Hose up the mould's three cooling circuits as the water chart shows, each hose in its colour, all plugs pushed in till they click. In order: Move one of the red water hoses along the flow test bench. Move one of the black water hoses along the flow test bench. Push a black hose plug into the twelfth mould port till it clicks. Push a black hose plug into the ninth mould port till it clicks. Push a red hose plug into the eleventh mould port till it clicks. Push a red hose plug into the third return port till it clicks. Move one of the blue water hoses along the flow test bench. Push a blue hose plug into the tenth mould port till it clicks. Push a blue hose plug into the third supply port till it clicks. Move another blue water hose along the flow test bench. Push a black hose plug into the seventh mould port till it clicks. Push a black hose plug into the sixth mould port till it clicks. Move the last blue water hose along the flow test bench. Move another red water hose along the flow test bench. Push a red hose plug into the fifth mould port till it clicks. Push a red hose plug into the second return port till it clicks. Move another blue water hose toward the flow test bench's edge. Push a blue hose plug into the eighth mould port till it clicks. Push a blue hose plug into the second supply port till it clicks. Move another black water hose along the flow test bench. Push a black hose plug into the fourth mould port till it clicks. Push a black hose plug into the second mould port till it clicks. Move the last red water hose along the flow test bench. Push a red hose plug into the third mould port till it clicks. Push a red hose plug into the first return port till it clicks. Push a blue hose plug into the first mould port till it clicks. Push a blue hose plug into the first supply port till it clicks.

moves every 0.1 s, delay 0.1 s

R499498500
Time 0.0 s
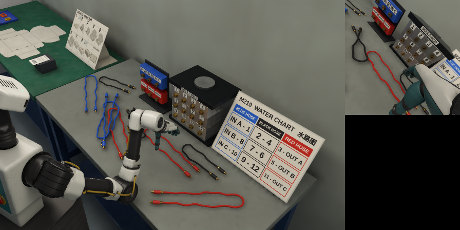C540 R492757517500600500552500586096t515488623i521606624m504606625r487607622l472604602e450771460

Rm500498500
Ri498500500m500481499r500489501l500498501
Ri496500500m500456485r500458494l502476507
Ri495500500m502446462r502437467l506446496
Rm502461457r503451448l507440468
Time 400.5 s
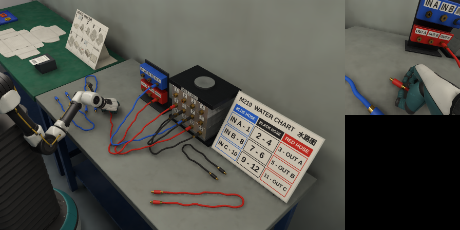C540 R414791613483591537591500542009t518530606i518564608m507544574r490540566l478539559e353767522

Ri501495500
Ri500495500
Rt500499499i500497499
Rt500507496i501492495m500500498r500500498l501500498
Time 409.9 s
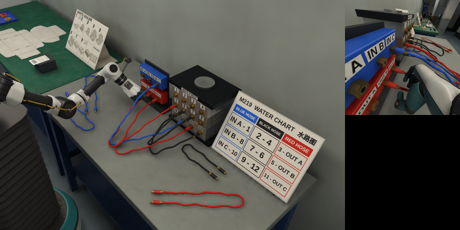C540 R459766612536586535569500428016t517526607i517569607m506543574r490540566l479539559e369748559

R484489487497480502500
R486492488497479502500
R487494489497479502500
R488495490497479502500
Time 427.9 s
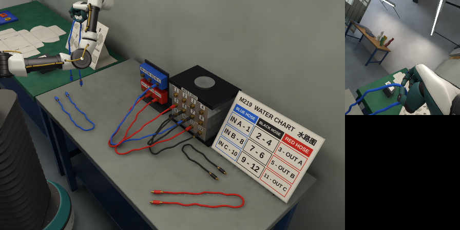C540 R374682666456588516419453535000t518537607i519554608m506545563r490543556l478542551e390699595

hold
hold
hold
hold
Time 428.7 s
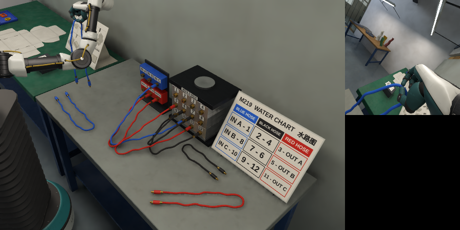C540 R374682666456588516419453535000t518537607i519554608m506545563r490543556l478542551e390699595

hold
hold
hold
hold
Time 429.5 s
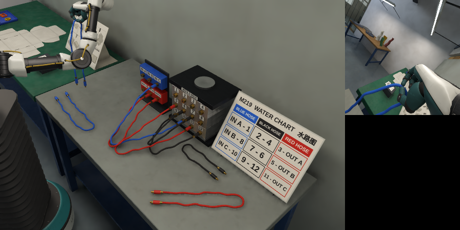C540 R374682666456588516419453535000t518537607i519554608m506545563r490543556l478542551e390699595

hold
hold
hold
hold
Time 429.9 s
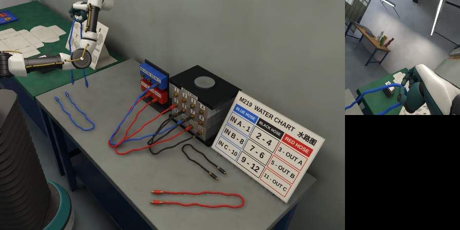C540 R374682666456588516419453535000t518537607i519554608m506545563r490543556l478542551e390699595

hold
hold
hold
hold
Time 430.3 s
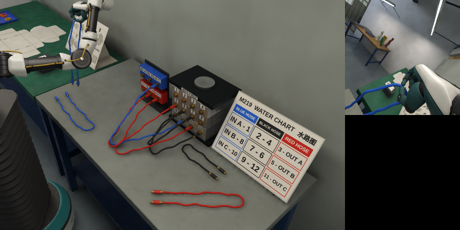C540 R374682666456588516419453535000t518537607i519554608m506545563r490543556l478542551e390699595

hold
hold
hold
hold
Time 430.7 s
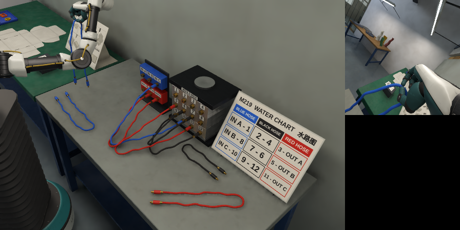C540 R374682666456588516419453535000t518537607i519554608m506545563r490543556l478542551e390699595

hold
hold
hold
hold
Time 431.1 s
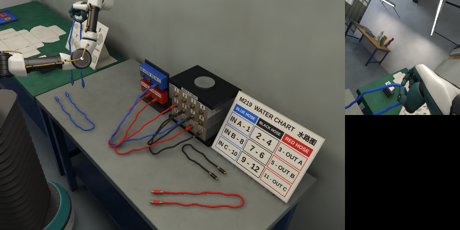C540 R374682666456588516419453535000t518537607i519554608m506545563r490543556l478542551e390699595

B495503494
B485510482
B473518468
B463524456
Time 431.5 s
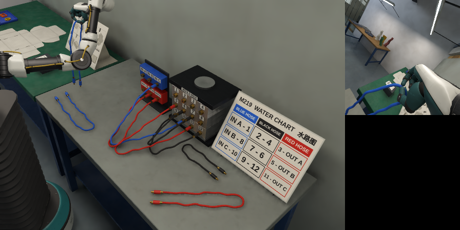C540 R376683660456588517420453538000t518537607i519554608m506545563r490543556l478542551e389698582

B455530445
B450534439
B448535437
B448535437
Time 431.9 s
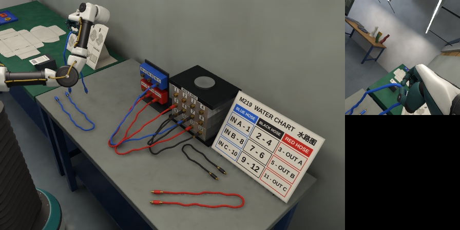C540 R377682619460588524427453550000t518537607i519554608m506545563r490543556l478542551e378698541

B452533440
B459528449
B468522460
B477515472
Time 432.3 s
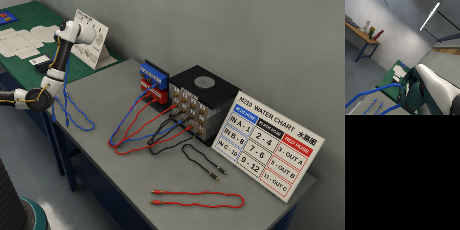C540 R373682581464588531437453562000t518537607i519554608m506545563r490543556l478542551e363699508

B489506487
hold
hold
hold
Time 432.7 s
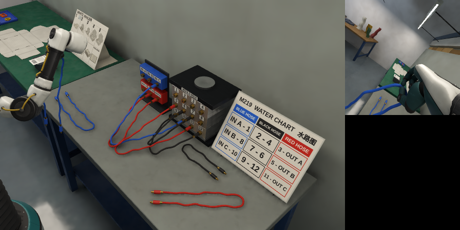C540 R373683574465588532439453564000t518537607i519554608m506545563r490543556l478542551e360699503

hold
hold
hold
hold
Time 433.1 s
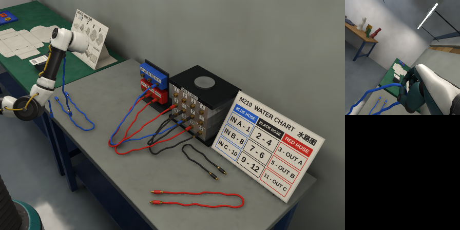C540 R372682574465588532439453564000t518537607i519554608m506545563r490543556l478542551e360699502

hold
hold
hold
hold
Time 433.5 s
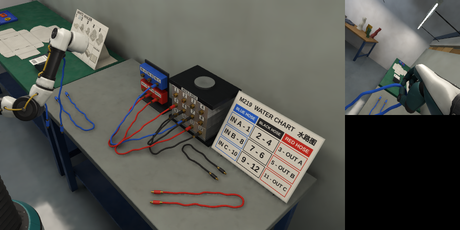C540 R372682574465588532439453564000t518537607i519554608m506545563r490543556l478542551e360699502

hold
hold
hold
hold
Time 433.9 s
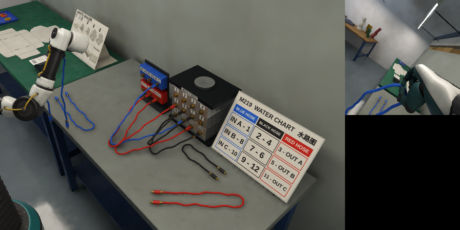C540 R372682574465588532439453564000t518537607i519554608m506545563r490543556l478542551e360699502

R502498508498504500500
R505498517495509501500
R506498523493514501500
R507498525492517501500
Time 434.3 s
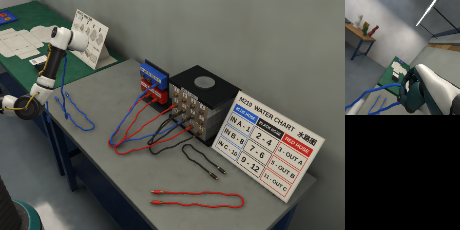C540 R374682579467589530445456571000t518537607i519554608m506545563r490543556l478542551e360700509

R507498525491518502500
R506498524491519503500
R506498521491520504500
R505498519492520504500
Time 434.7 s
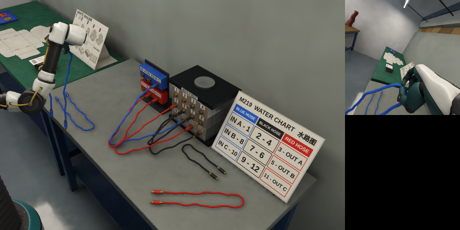C540 R378683589471592527468464588000t518537607i519554608m506545563r490543556l478542551e358701519

R504498518493520505500
R504498518493519505500
R504498517493519505500
R503498516494520506500
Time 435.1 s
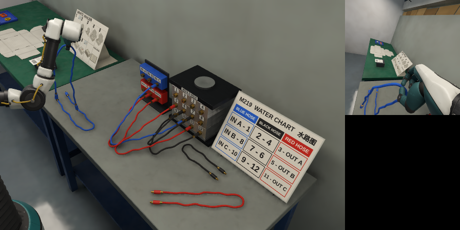C540 R381683597471593525497473596000t517537607i519554608m506545563r490543556l478542551e355703528

R503498515494521506500
R503498515495520506500
R503498515495520506500
R503499514496520506500
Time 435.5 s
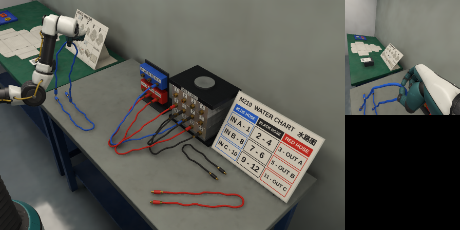C540 R383683604470592526528482595000t517537607i519554608m506545563r490543556l478542551e352704536

R502498514496520506500
R502498514496520507500
R501498513497520507500
R501499513498520506500
